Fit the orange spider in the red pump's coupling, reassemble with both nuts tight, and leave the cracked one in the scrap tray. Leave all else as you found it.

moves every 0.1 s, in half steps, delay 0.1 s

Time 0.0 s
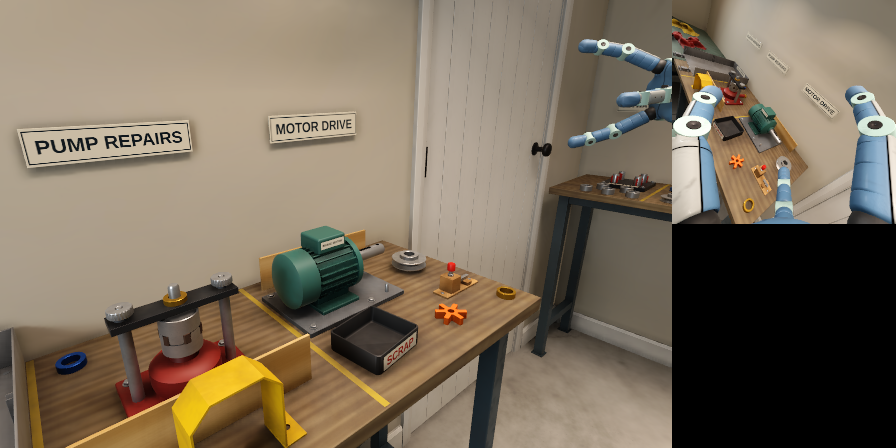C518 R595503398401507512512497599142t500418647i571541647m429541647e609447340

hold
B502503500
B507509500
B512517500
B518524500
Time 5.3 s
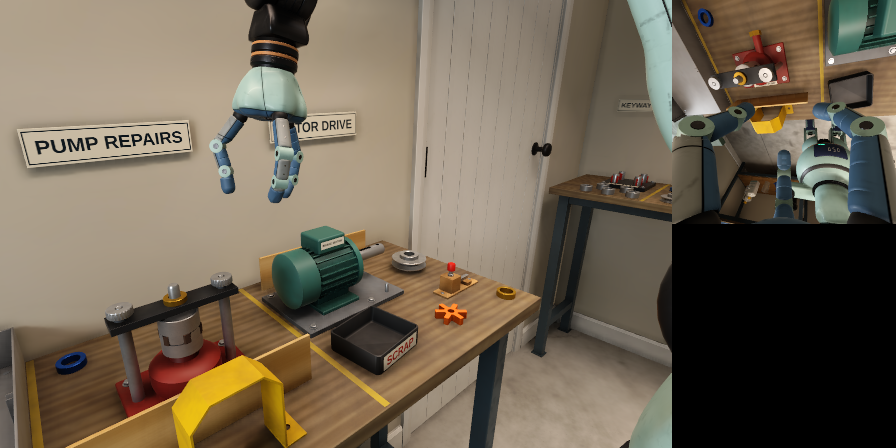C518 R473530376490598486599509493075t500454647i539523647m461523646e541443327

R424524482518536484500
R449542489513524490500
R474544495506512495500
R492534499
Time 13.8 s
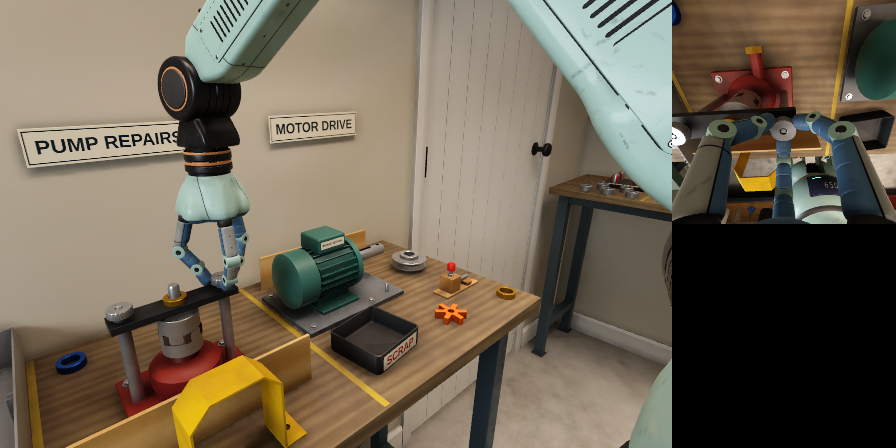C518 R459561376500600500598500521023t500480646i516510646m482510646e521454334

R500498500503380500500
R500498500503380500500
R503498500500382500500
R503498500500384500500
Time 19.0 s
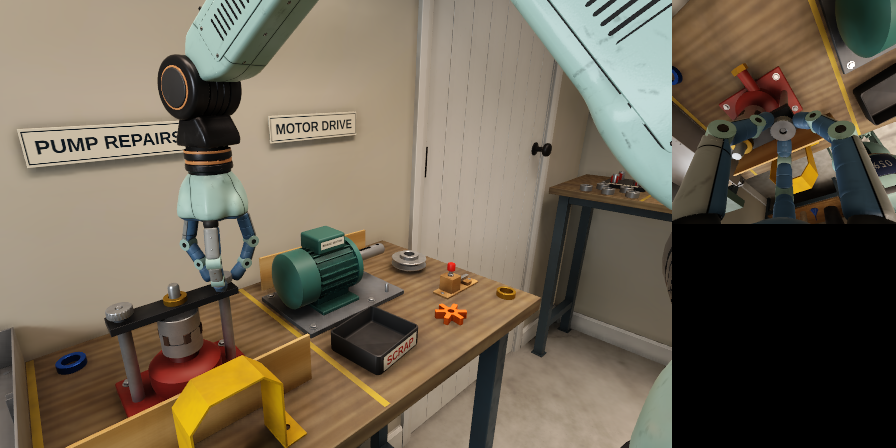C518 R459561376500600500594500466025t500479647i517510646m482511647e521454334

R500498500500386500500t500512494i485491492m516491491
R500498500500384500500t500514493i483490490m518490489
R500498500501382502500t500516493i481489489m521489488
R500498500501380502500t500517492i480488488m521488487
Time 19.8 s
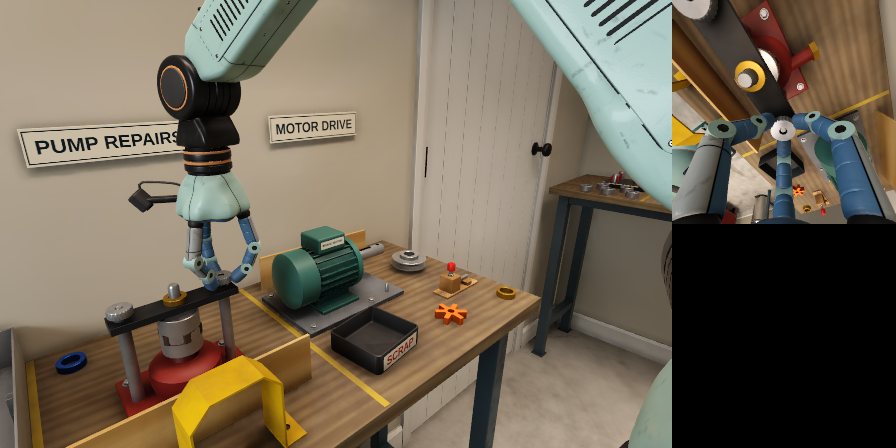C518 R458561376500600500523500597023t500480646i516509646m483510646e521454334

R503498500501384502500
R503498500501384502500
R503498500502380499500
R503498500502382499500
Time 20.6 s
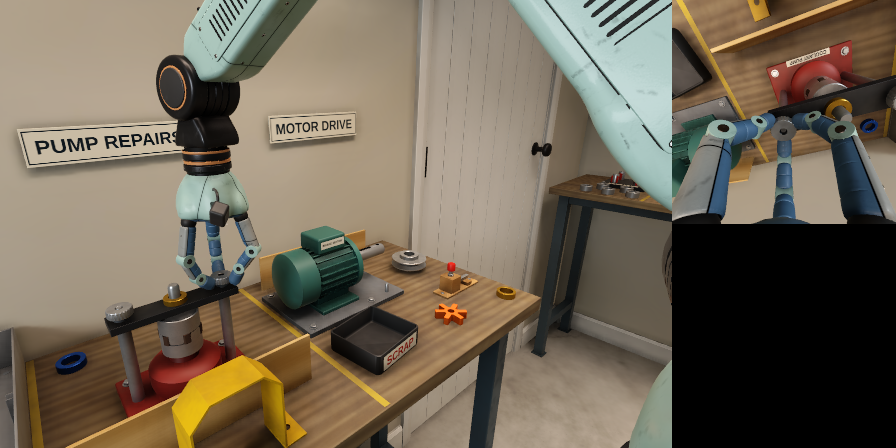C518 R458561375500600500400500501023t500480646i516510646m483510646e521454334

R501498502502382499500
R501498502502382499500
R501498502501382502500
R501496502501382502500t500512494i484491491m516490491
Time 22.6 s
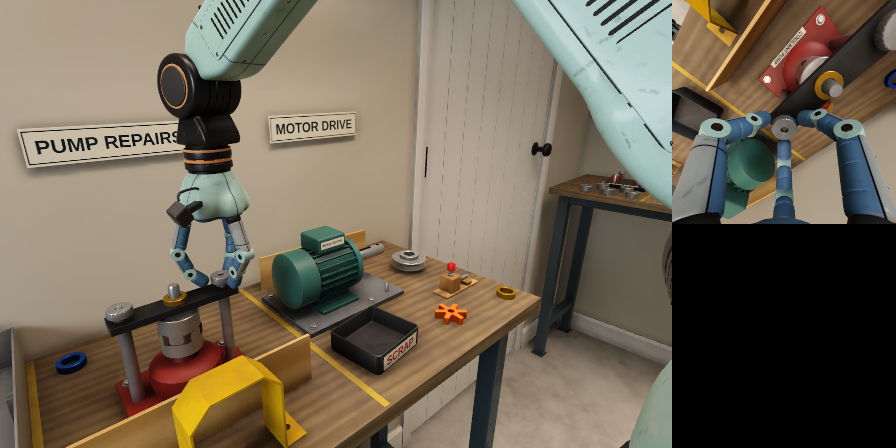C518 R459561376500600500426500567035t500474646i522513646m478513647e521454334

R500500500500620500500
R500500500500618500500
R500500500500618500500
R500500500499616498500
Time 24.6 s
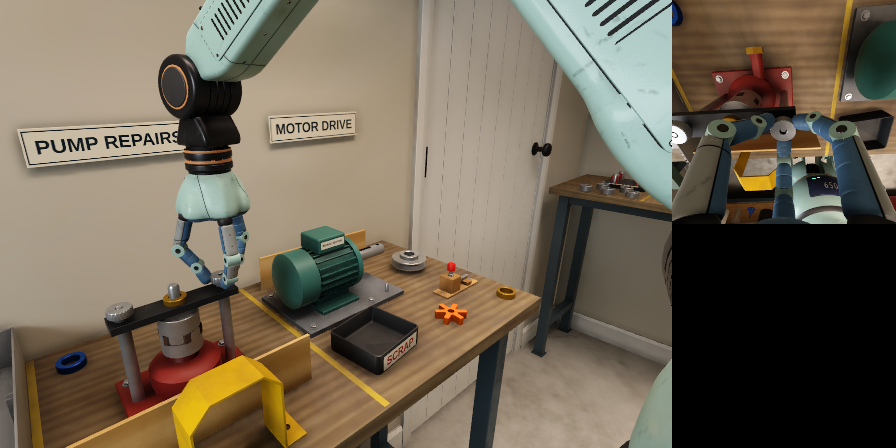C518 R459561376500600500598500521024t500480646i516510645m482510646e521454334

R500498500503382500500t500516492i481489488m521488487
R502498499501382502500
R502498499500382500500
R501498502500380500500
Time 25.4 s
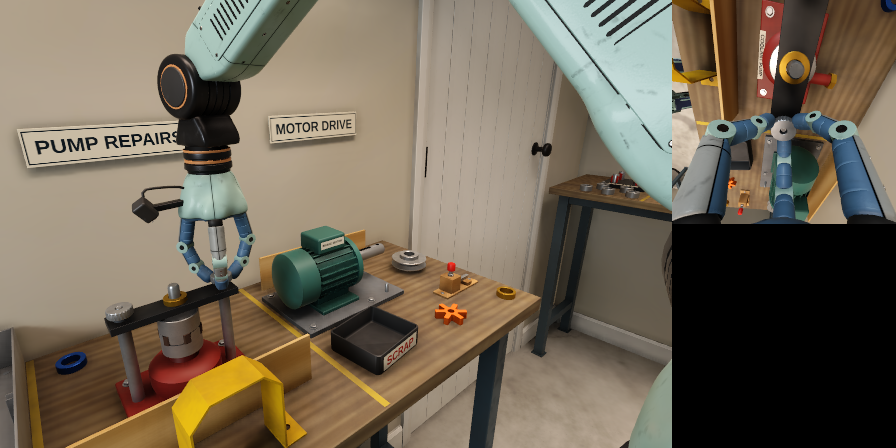C518 R458561376500600500457500590023t500480646i517510645m483510645e521454334

R501498502502382499500
R501498502500382500500
R501496502501382502500
R501498502501382502500
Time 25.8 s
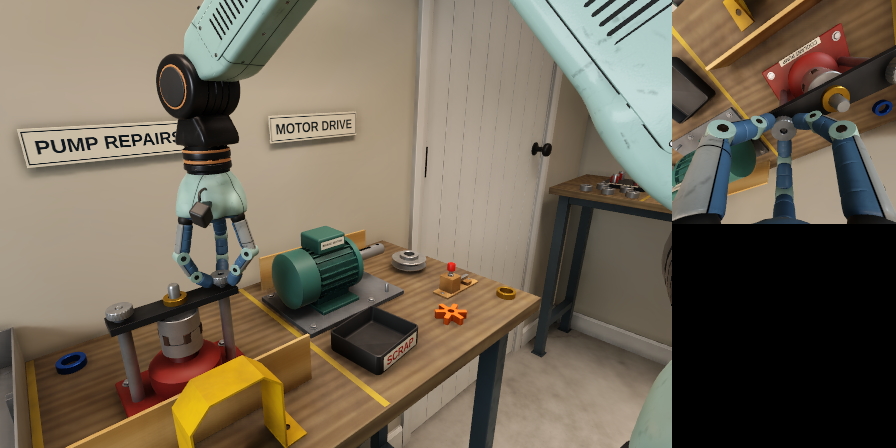C518 R459561376500600500403500523023t500480645i517510645m483510645e521454334

R501498502503382500500
R501496502502382499500
R501498502502380499500i480489488m519487488
R501498502501380502500
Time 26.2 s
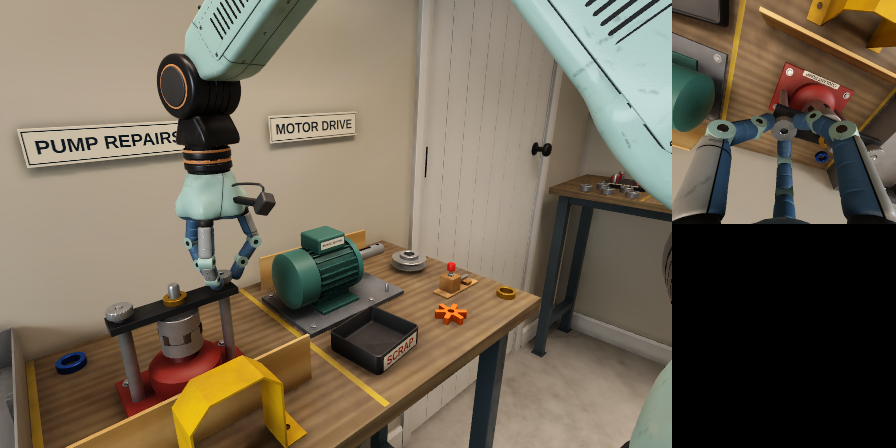C518 R459561375500600500421500439023t500480645i517510645m483510645e521454334

R501496502501384502500t500512495i484491492m515490492
R501498502501384502500t500504499i495497498m506497498
R500498503500400500500t500499500i501500500m500501500
R500498500500482500500t500497500i503501500m498502500
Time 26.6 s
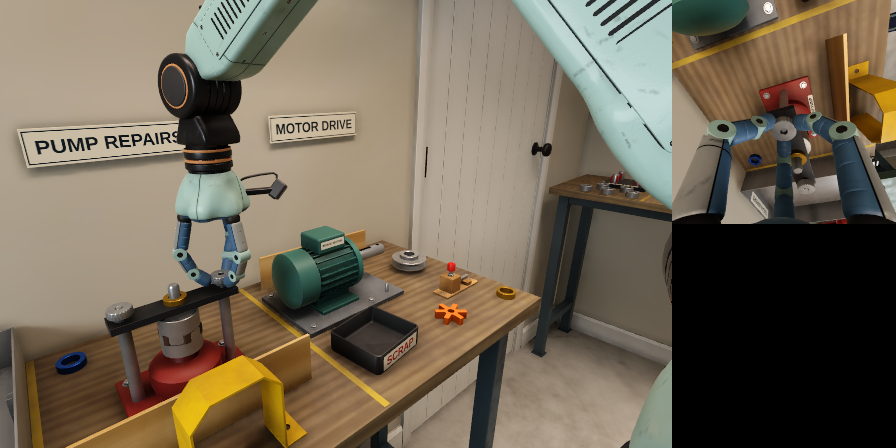C518 R459561376500600500487500401024t500480645i516511645m482510646e521454334

R500498500500570500500m499501499
R500500500500610500500
R500500500499616498500
R500500500499618498500
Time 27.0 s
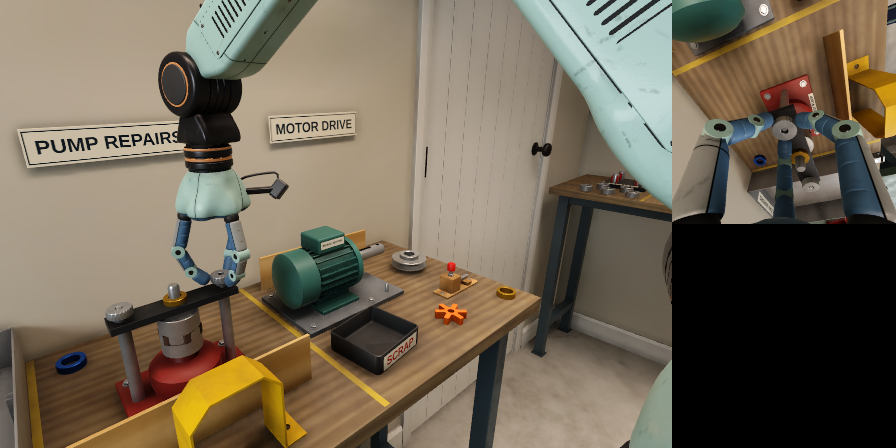C518 R459560376500600500471500404030t500477646i519512646m480512646e521454334

R500500500500618500500
R500500500500620500500
R500500500497618500500
R500502500497616500500
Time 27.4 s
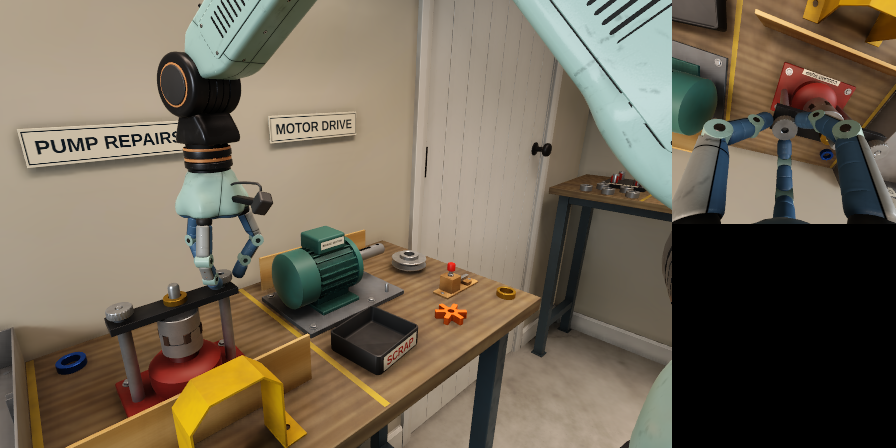C518 R459560376500600501407500464030t500477646i520512646m480512646e521454334

R500500500500620500500
R500500500500616500500
R500500500498618501500
R500500500498616501500i501500500m499500500
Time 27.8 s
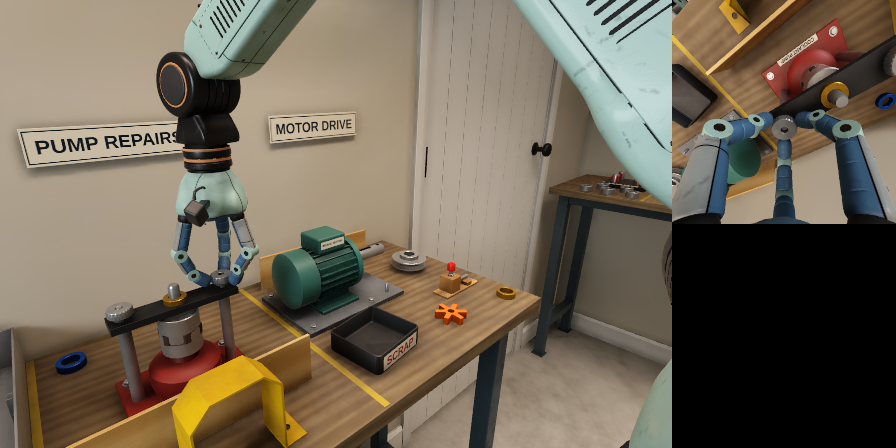C518 R459560376500600500414500550030t500477646i520512646m480512646e521454334

R500500500499616498500
R500500500499618498500t500498500i501501500
R500500500498620501500m499501500
R500500500498616501500i501501501m499501501
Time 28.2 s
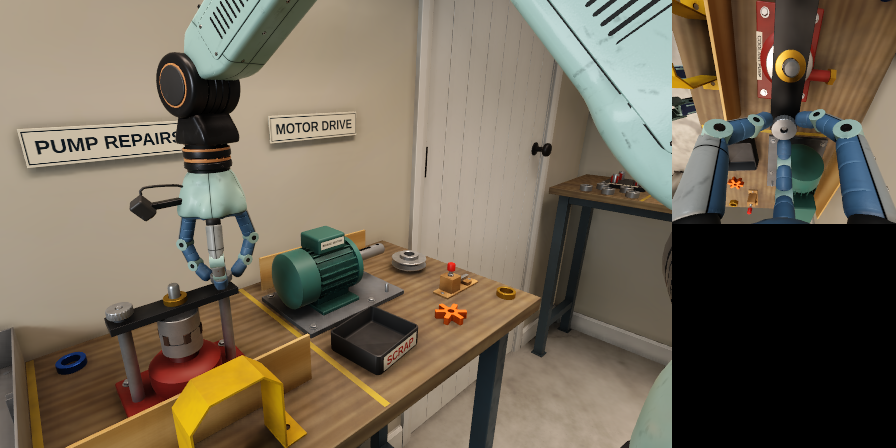C518 R459560376500600500485500599031t500477646i521512646m480512646e521454334

R500500500500618500500t500499501m498501501
R500500500499618498500t500499501i501500501
R500500500497616500500i501500500
R500500500500616500500
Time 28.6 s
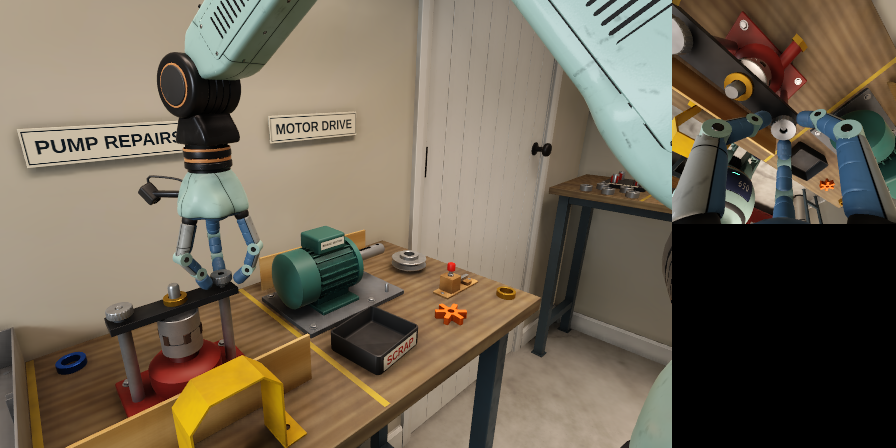C518 R459560376500600500568500573035t500475646i522513647m478513647e521454334

R500500500500616500500t500505500i496497500m504497500
R500500500500620500500i496498500
R500500500499608498500t500505500i496498500m504497500
R500500500500566500500t500502499i497498499m503498499
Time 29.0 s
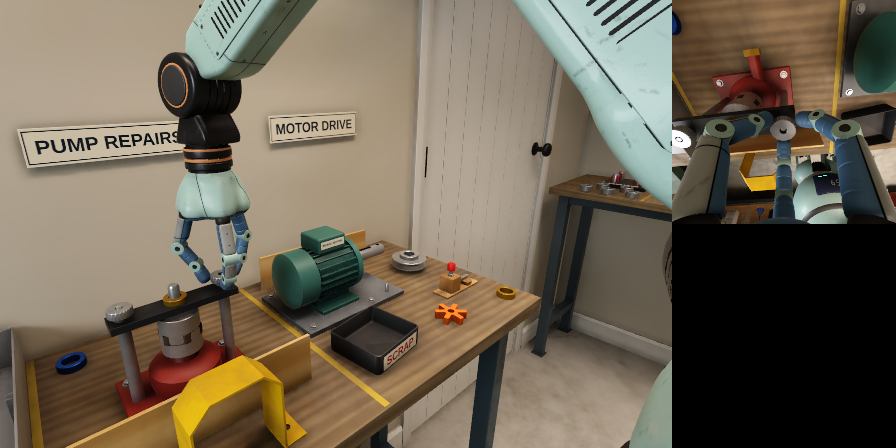C518 R459560376500600500600500492029t500478647i520511647m480511647e521454334

R500500500500516500500t500509496i490494495m511494495
R500500500500454500500t500515493i482490490m519489489
R500500500500404500500t500517491i479489487m522488486
R500498500501384502500t500515493i483490490m519490489
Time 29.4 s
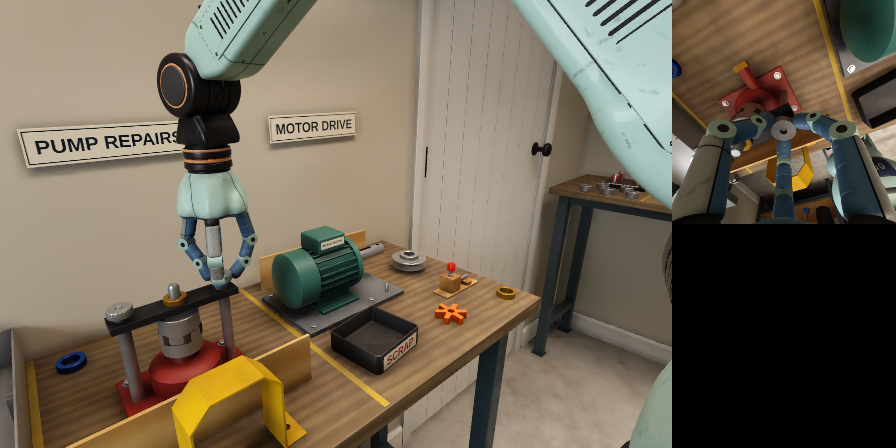C518 R459561376500600500598500478024t500480646i517510646m482510646e521454334

R500498500501384502500t500516492i481489489m520489488
R501498502502384499500
R501498502502382499500
R502498499501382502500
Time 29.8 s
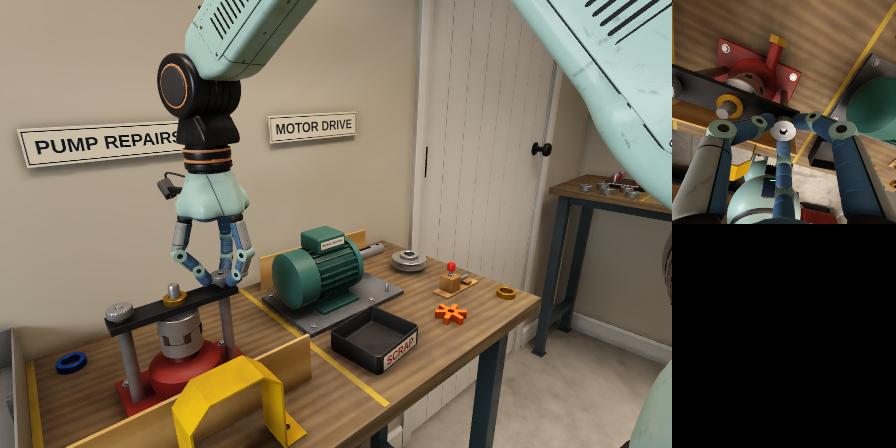C518 R459561376500600500579500562023t500480646i516510645m482510646e521454334

R503498500501380502500
R501498502500384500500
R501498502502382499500
R501498502503384500500
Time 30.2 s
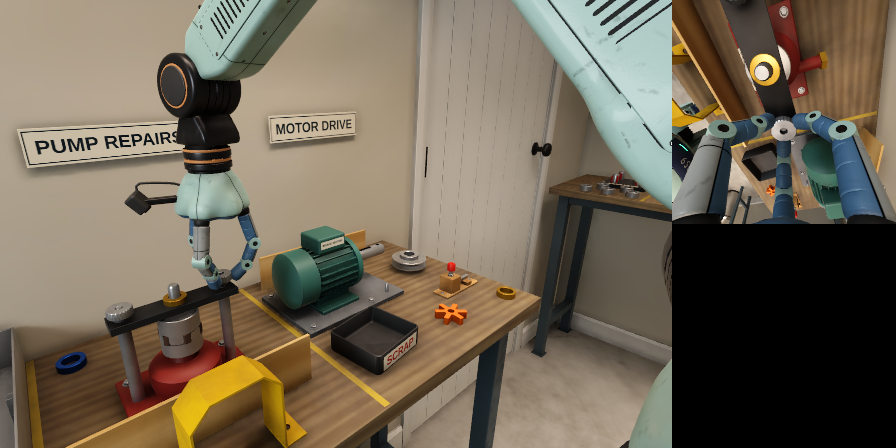C518 R458561376500600500500500600023t500480646i517510645m483510645e521454334

R501498502500380500500
R501498502500382500500
R501498502501380502500
R501498502503382500500
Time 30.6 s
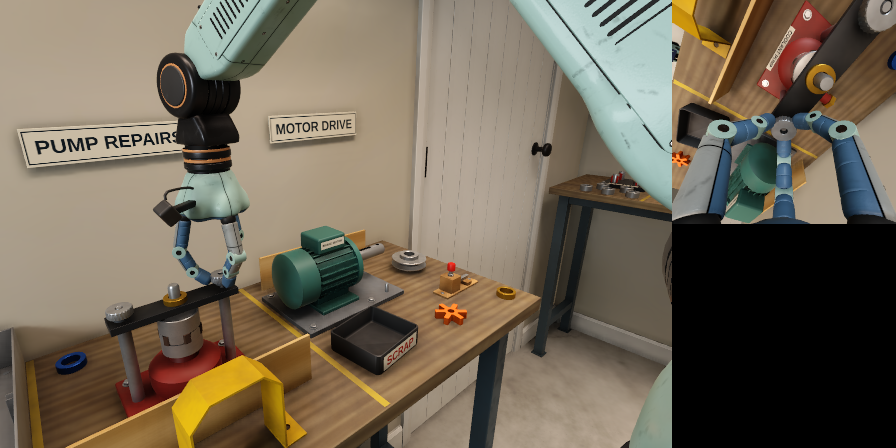C518 R459560376500600500422500563023t500480646i517510645m483510645e521454334

R501498502502384499500
R501498502500382500500
R501498502501380502500
R501498502503382500500
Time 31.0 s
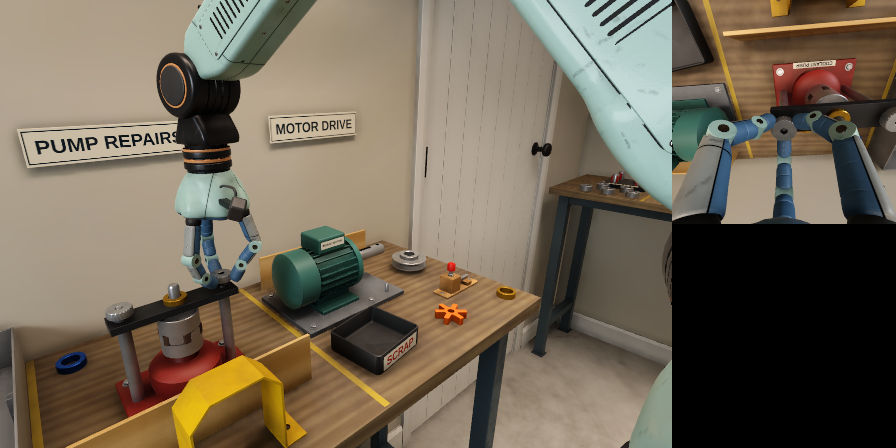C518 R459560376500600500402500479023t500481646i517510646m483510645e521454334

R501498502503382500500
R501496502500384500500i481488488m520488488
R500494500500382500500
R500494500501384502500
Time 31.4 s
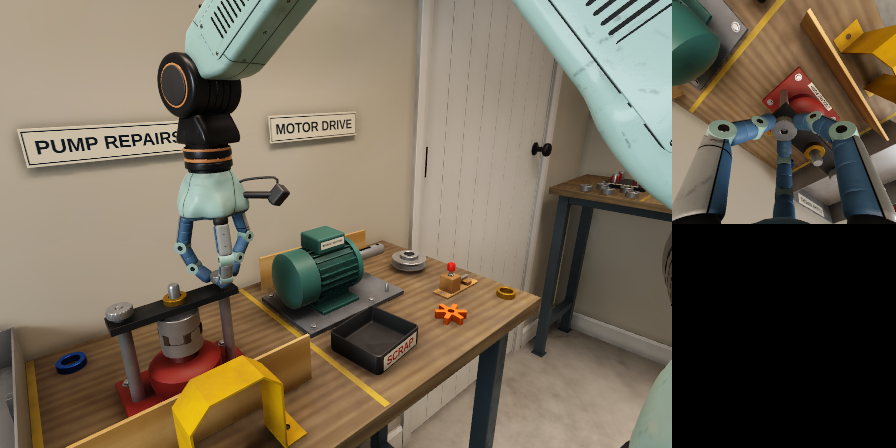C518 R459560376500600500456500410023t500481645i517510646m483510646e521454334

R500496500501392502500
R500498500502432499500
R500500500502478499500
Rt500513494i484491491m517489490
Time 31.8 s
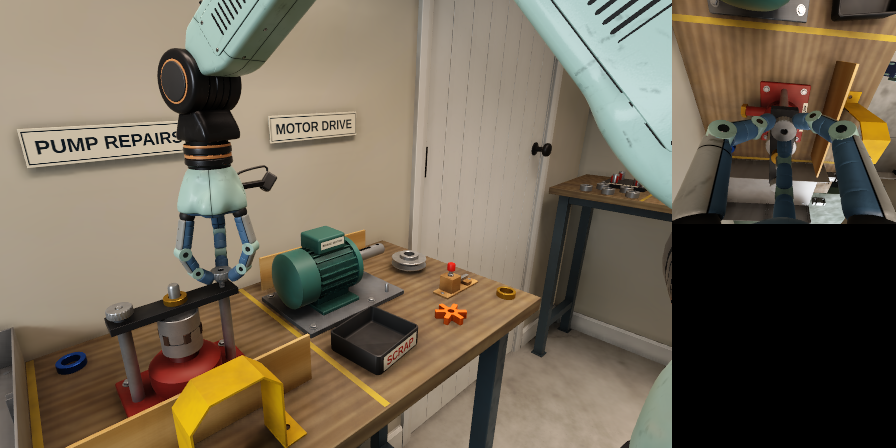C518 R459559376500600500527500404023t500481645i517510645m483510646e521454334

Rt500510496i487493493m513491493
R500496500
R500480500
R504464502498506501500t500511495
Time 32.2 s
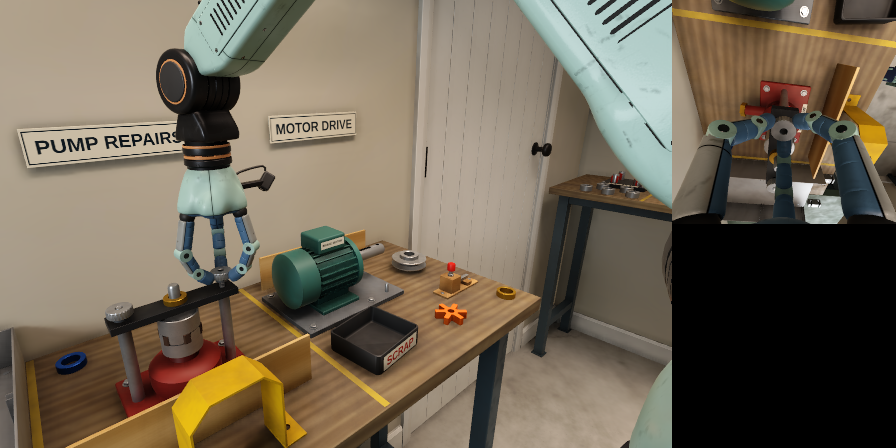C518 R459559376500600500528500404024t500480646i517510645m483510646e521454334

R522460506498528501500
R547464512500554500500
R570488520500572500500t500512494i486492492m515491492
R584518524500582500500t500514493i484491491m517490490
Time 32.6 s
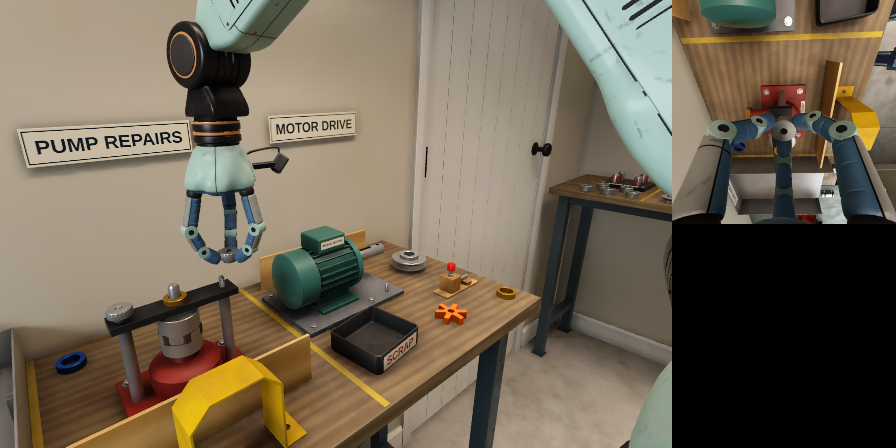C518 R464551377500600500508500400024t500480646i517510645m482510646e527450332

R569556521499588498500t500515492i482490489m519489489
R541586511497588500500t500516492i481489489m520488488
R516602505499580498500
R504604502499574498500
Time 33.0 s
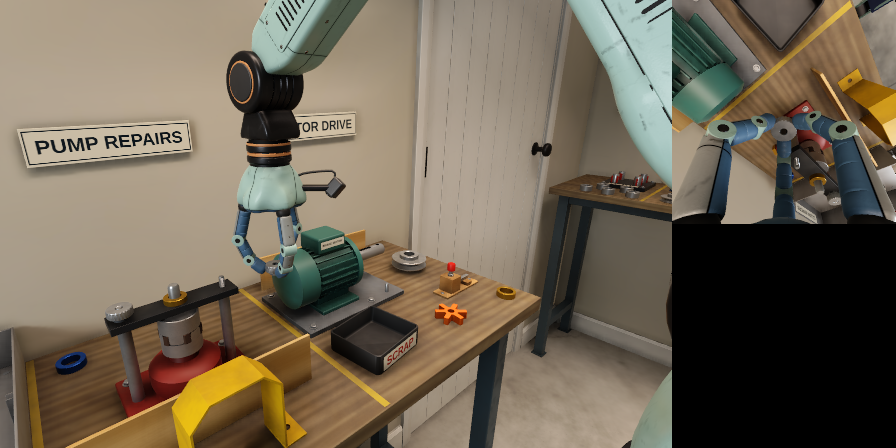C518 R478563381499600500445499416023t500480645i517510645m483510646e531449334

R500602500500572500500
R500592500500566500500
R500576500500550500500
R500558500500534500500
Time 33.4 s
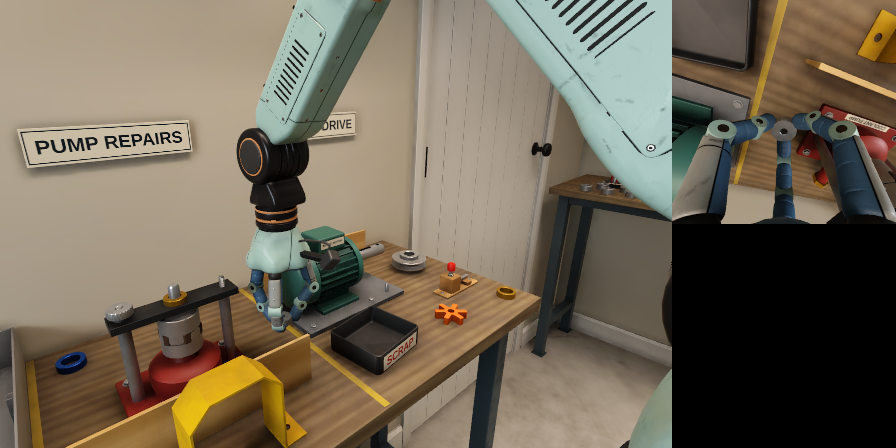C518 R478585381500600499410499456023t500480646i517510645m483510645e522458342

R500538500500518500500
R500526500t500513494i484491491m517489490
R500512500t500510496i487493494m513491493
hold
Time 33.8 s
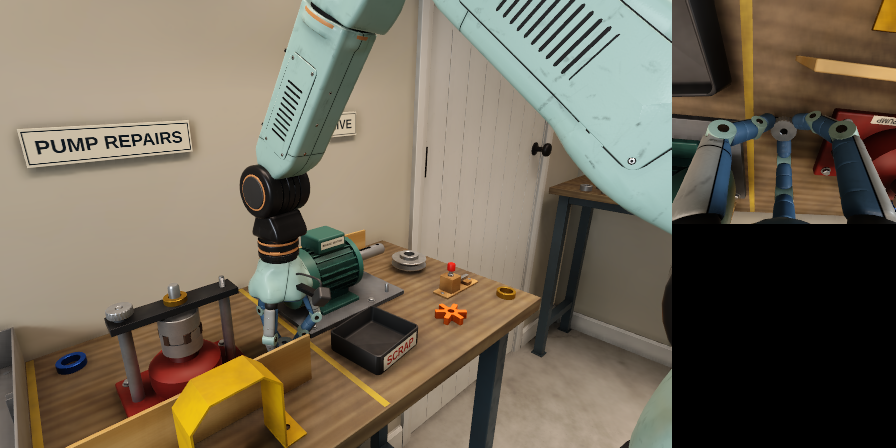C518 R478594381500600499404500472023t500480646i517510645m483510646e518463346

R500500500
Rt500511495
Rt500508496i490494495m510494495
Rt500503499i497498499m504498499
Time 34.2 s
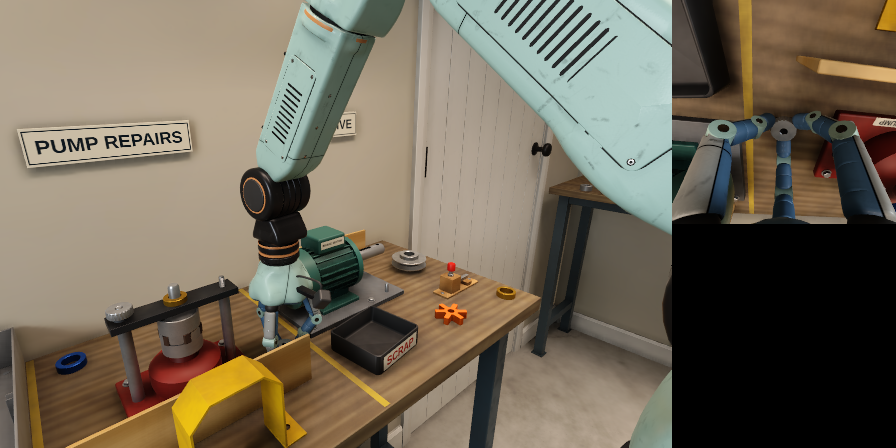C518 R478595381500600499404500472024t500480646i517510645m482510646e518463346

Rt500499500i501501500m499500500
Rt500497500i503502500m497501500
Rt500496500i503502500m497502500
hold
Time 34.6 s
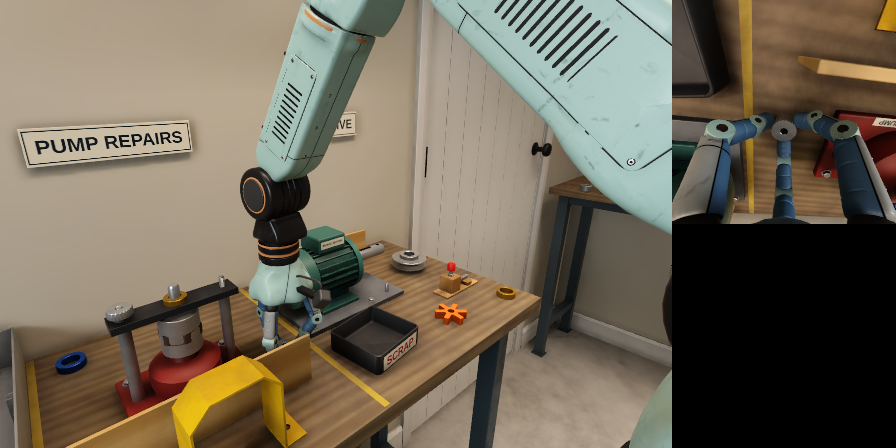C518 R478595381500600499404500471028t500478646i519511646m481511646e518463346

Rt500497500i502501500m498501500
Ri502501500m498501500
R500496500i502501500
R500480500t500499501i502501501
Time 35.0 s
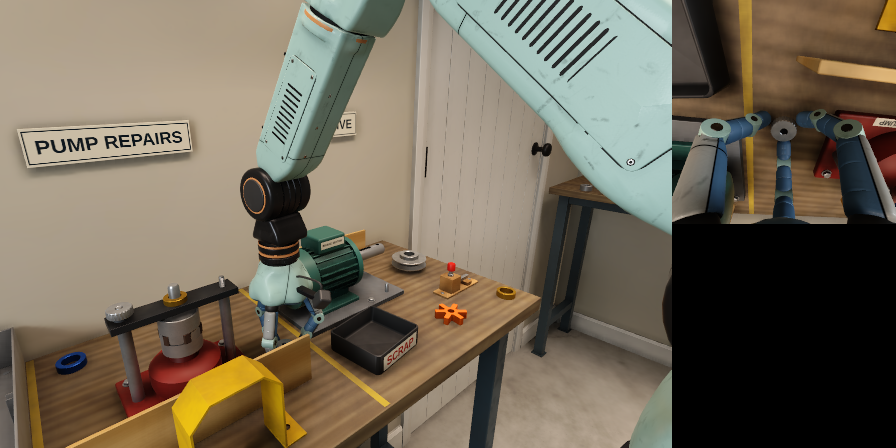C518 R478595381500600499404500471035t500474646i521512646m478512646e518463346

R500458500500506500500t500496501i504502501m497502501
R500436500500528500500
R500420500500554500500t500497500m497502500
R500408500500574500500
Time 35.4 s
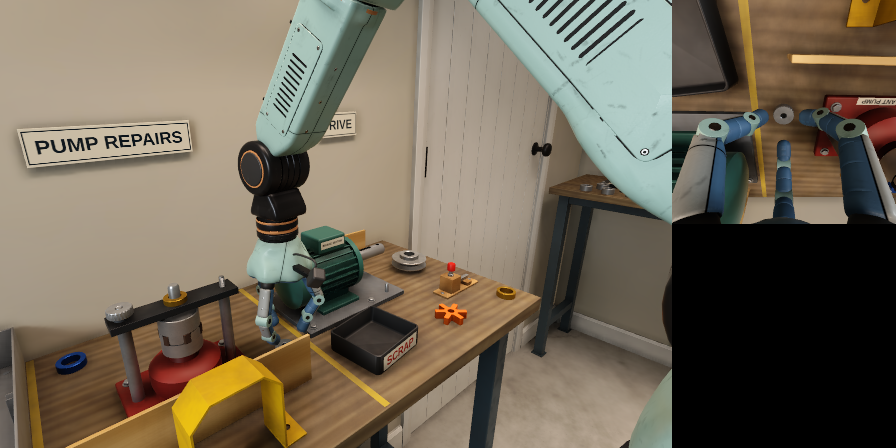C518 R478586381500600500402499481041t500471647i524514647m476514647e522458343

R500398500497586500500
R502394499497592500500
R499396498499592498500
R494400495499594498500
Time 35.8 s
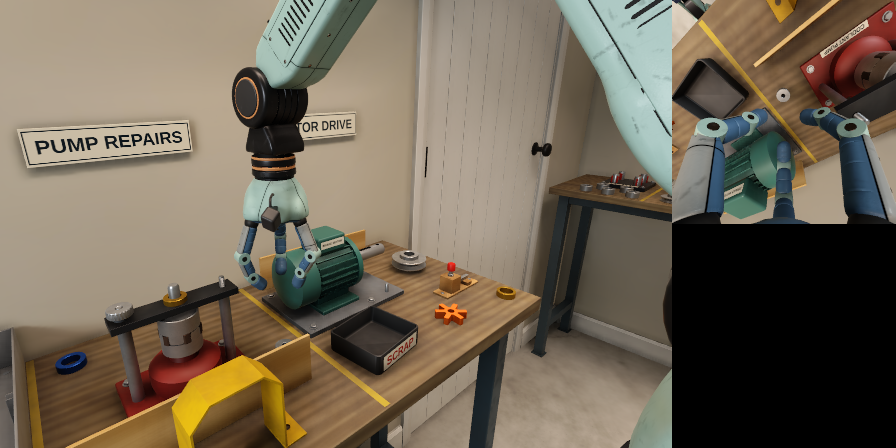C518 R479561381499600500413499550044t500470647i525515647m474515646e530449334

R483406490497598500500
R467422480498600501500
R451446472497598500500
R433466461497600500500
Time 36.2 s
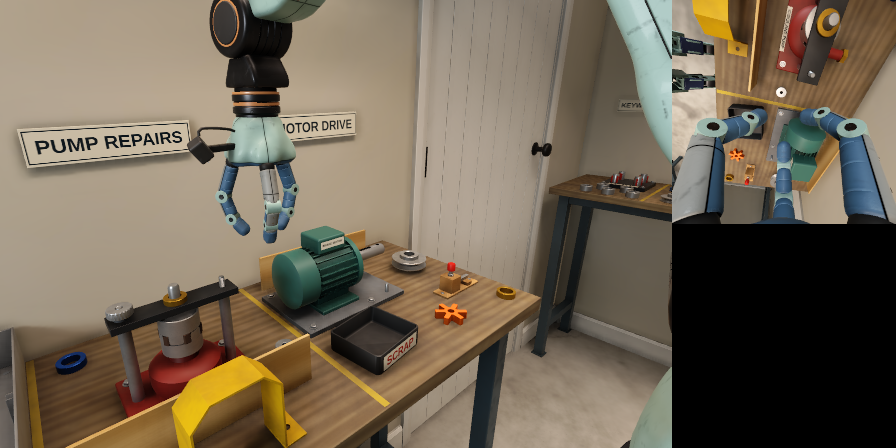C518 R473543378499600500469499595044t500470647i525515647m474515646e536445328

R417484453497600500500
R410496448498596501500
R409502446498594501500
R412506446497594500500
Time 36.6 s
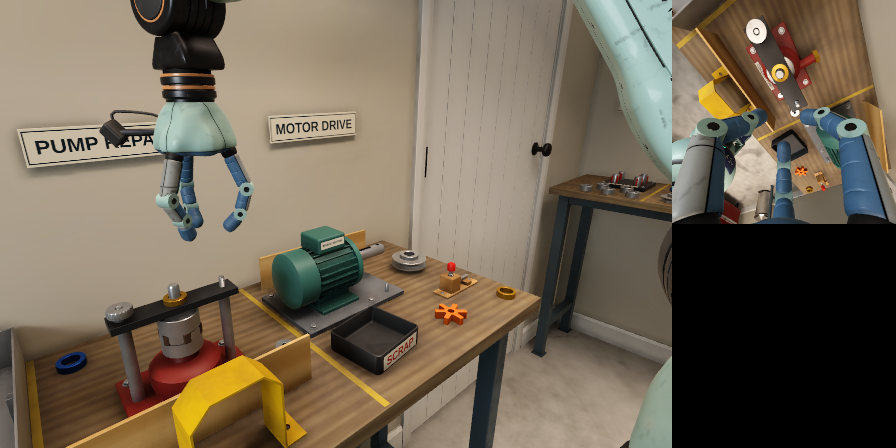C518 R455539368500600500542500591044t500470647i525515647m474515646e528447327

R412510446497596500500
R419524453500598500500
R433538461500598500500
R460556477498590501500
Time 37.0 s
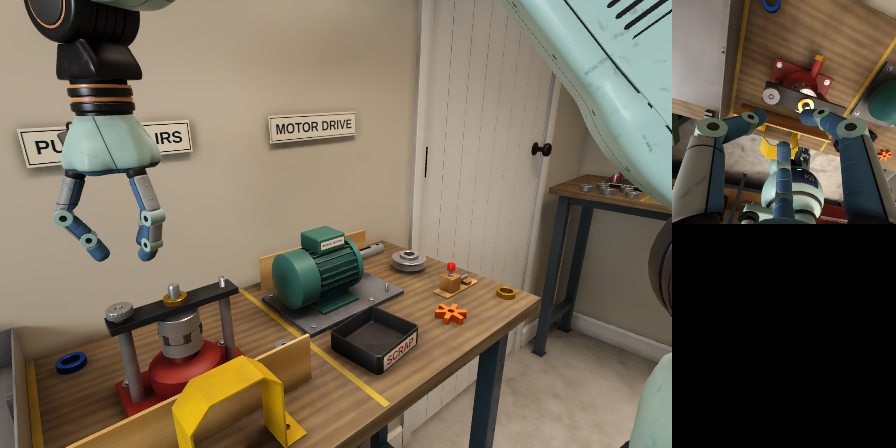C518 R437543357500600500592499539044t500470647i525515647m474515646e515454326

R484570492498574501500
R497562500498548501500
R500546500501522502500t500506500i495497500m505497500
R502536499501508502500t500511500m509495500
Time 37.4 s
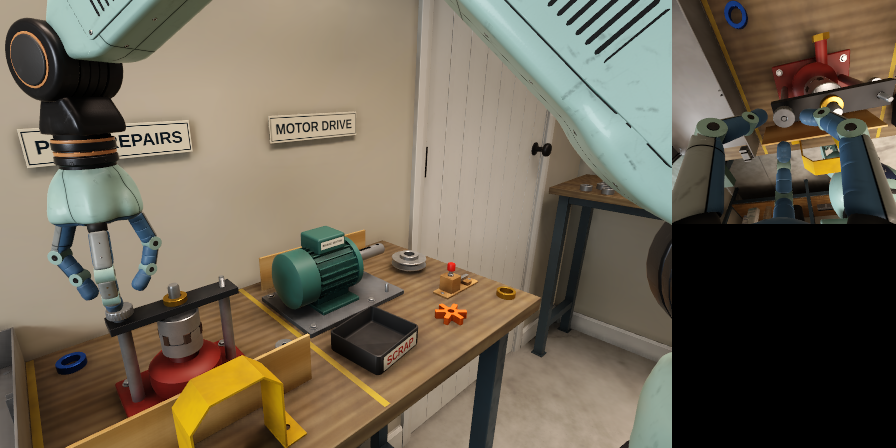C518 R433556355500600500600500493044t500470647i525515647m474515646e508460327

R502528499t500505500i495497500
R501516502t500505500i495497500m504498500
Rt500502499i497498499m501499499
Rt500510496i490494495m509495495
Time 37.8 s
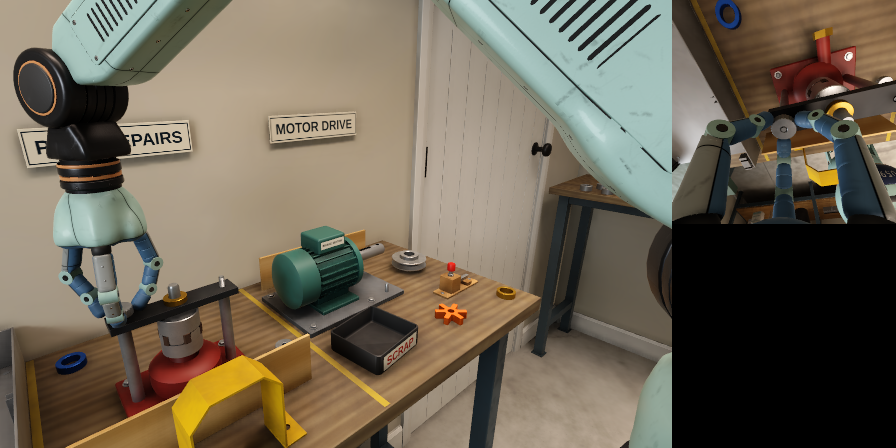C518 R433561355499600500600501492028t500478647i519511647m482511646e507461328

Rt500515493i484491491m516491491
Rt500517492i481489489m518490490
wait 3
R500498500500486500500
R500498500500470500500
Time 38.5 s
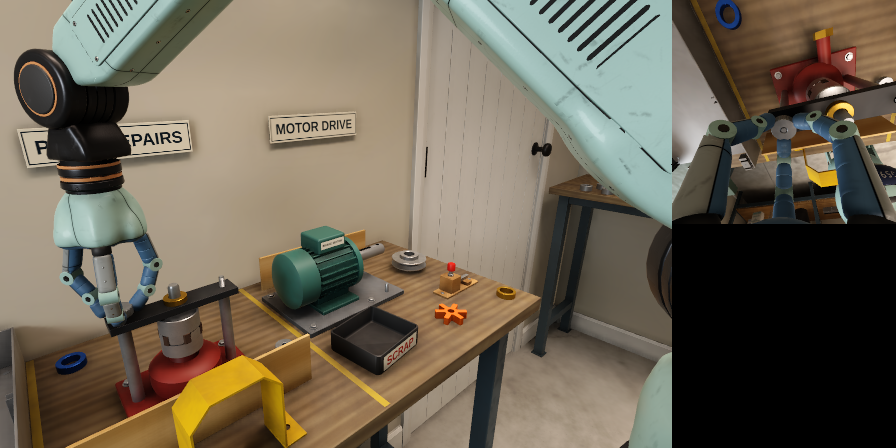C518 R433561355499600500600501492023t500480646i517510645m483510645e507461328

R500498500500452500500
R500498500500432500500t500513495i486491493m514492493
R500498500501410502500t500512495i487491493
R500498500501392502500
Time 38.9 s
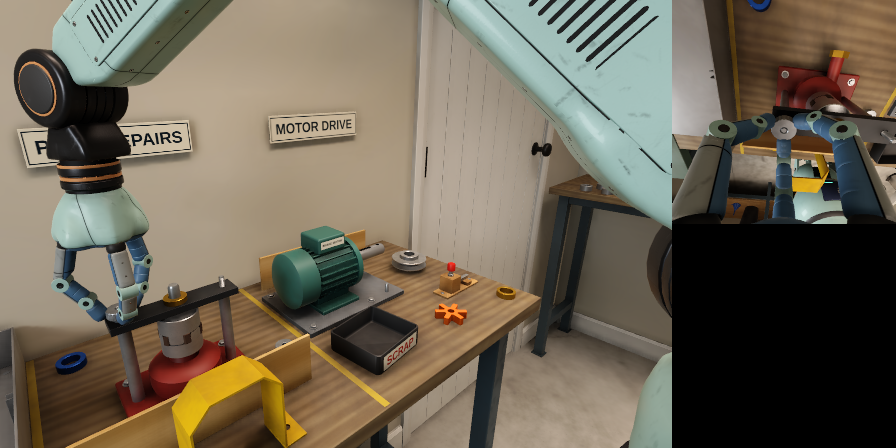C518 R433561355500600500593500536024t500480646i517511646m483510645e507461328

R500498500503384500500t500513494i486490492m515492492
R500498500503384500500t500515493i483489491m517491491
R500498500501380502500t500517492i481488489m519489489
R500498500500382500500t500517491i480487488m520489488
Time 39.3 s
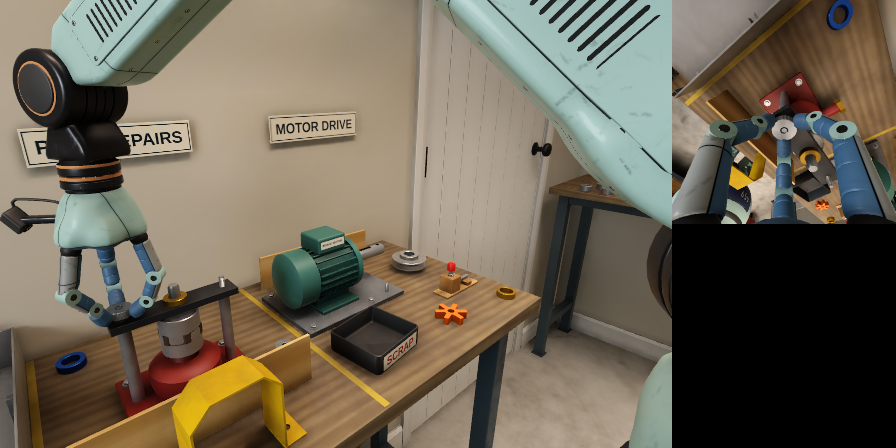C518 R433561355499600500532500595023t500481646i517511646m483510645e507461328

R500498500502384499500
R500498500501382502500
R500498500501382502500
R500498500501384502500
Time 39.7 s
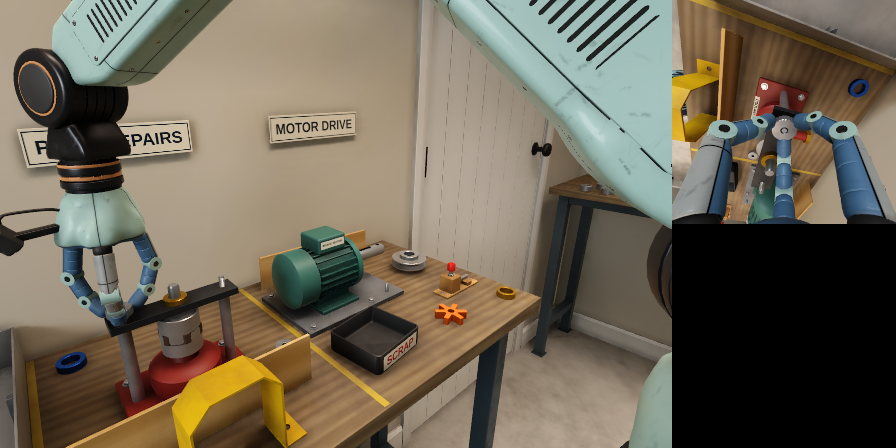C518 R433561355500600500446500584023t500481646i517511646m483510645e507461328

R500498500501382502500
R500498500503382500500
R500498500503382500500
R500498500500382500500
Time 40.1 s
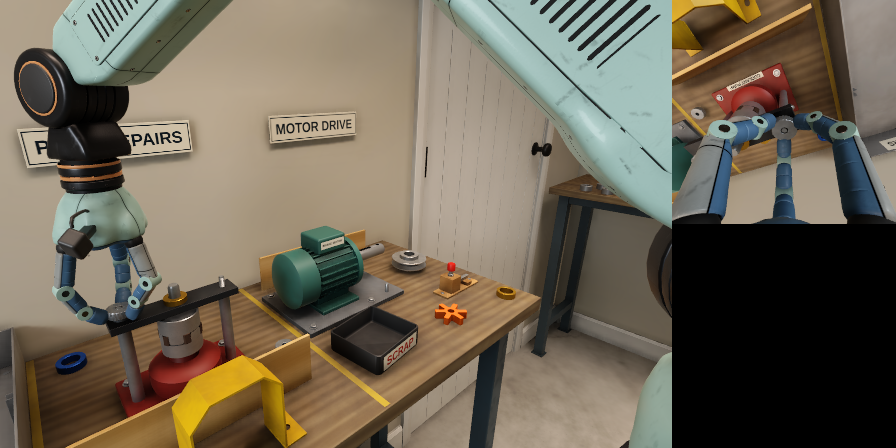C518 R433561355499600500402499522023t500481646i517511646m483510645e507461328

R500498500500384500500
R499498498501384502500
R499498498501380502500
R500498500503382500500
